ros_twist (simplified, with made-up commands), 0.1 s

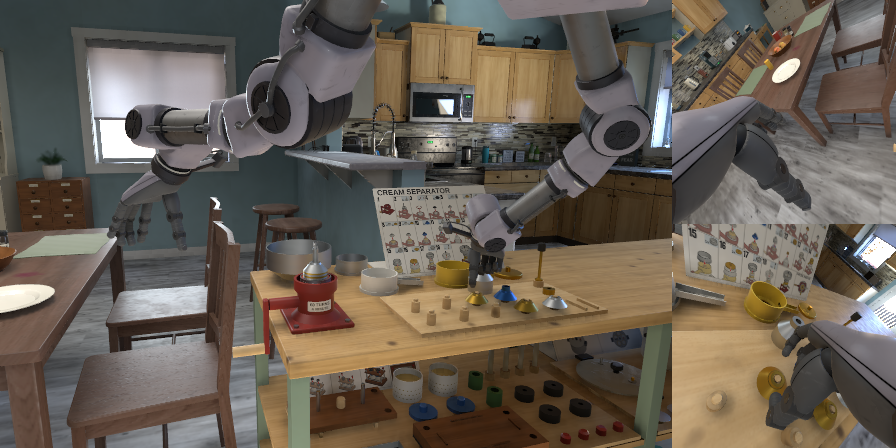R 173 -605 872, 7 1 -100, -1 -100 -1, 36, tips 15 12 113, 24 81 114, 5 44 74, -11 40 66, -27 38 59. L 641 -27 1046, 0 0 -100, -100 0 0, 96, tips 15 12 123, 26 -105 124, 5 -106 125, -16 -106 122, -40 -102 103. Base. Camera -34 564 1241, 45 -87 -19, -89 -46 0

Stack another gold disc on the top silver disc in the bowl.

right_twist: {linear: {x: -0.008, y: -0.005, z: -0.009}, angular: {x: 0.00, y: 0.00, z: 0.00}}
right_gripper: {position: 0.036}
right_thumb: {thumb_x: 0.000, thumb_y: 0.000, thumb_z: 0.000}
right_index: {index_x: 0.000, index_y: 0.000, index_z: 0.000}
right_middle: {middle_x: 0.000, middle_y: 0.000, middle_z: 0.000}
right_ring: {ring_x: 0.000, ring_y: 0.000, ring_z: 0.000}
right_little: {little_x: 0.000, little_y: 0.000, little_z: 0.000}
left_twist: {linear: {x: 0.000, y: 0.000, z: 0.000}, angular: {x: 0.00, y: 0.00, z: 0.00}}
left_gripper: {position: 0.096}
left_thumb: {thumb_x: 0.000, thumb_y: 0.000, thumb_z: 0.000}
left_index: {index_x: 0.000, index_y: 0.000, index_z: 0.000}
left_middle: {middle_x: 0.000, middle_y: 0.000, middle_z: 0.000}
left_ring: {ring_x: 0.000, ring_y: 0.000, ring_z: 0.000}
left_little: {little_x: 0.000, little_y: 0.000, little_z: 0.000}
cmd_vel: {linear: {x: 0.000, y: 0.000}, angular: {z: 0.00}}
